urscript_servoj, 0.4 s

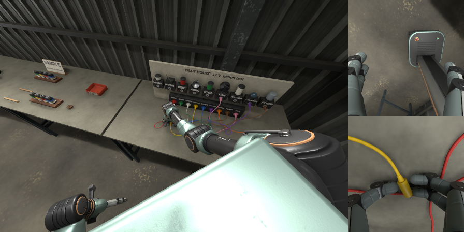R joints 33 -3 42 -7 -71 -38, 585 -228 0, 7 -8 -99, 75 66 0, 18, tips 0 -20 129, 12 14 130, -12 17 131. L joints -33 7 139 7 -105 91, 232 248 131, 0 -1 -100, -9 -100 1, 126, tips 0 75 145, 12 -74 147, -12 -74 147. Torso joints 906. Base. Head -26 53. Camera 119 -32 798, 54 -26 -80, -44 -90 0
servoj([0.5741, -0.0487, 0.7417, -0.1282, -1.2466, -0.6635]) # right
rq_move(218) # right
set_thumb([0.000, -0.020, 0.129]) # right
set_index([0.012, 0.014, 0.130]) # right
set_middle([-0.012, 0.017, 0.131]) # right
servoj([-0.5827, 0.1254, 2.4209, 0.1226, -1.8341, 1.5849]) # left
rq_move(0) # left
set_thumb([0.000, 0.075, 0.145]) # left
set_index([0.012, -0.074, 0.147]) # left
set_middle([-0.012, -0.074, 0.147]) # left
set_torso([0.906])
set_base([0.000, 0.000, 0.0000])
set_head([-0.4510, 0.9312])

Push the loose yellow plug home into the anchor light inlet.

servoj([0.5736, -0.0485, 0.7389, -0.1301, -1.2454, -0.6634]) # right
rq_move(223) # right
set_thumb([0.000, -0.021, 0.129]) # right
set_index([0.012, 0.006, 0.130]) # right
servoj([-0.5824, 0.1241, 2.4211, 0.1214, -1.8350, 1.5840]) # left
set_base([0.000, 0.000, -0.0002])
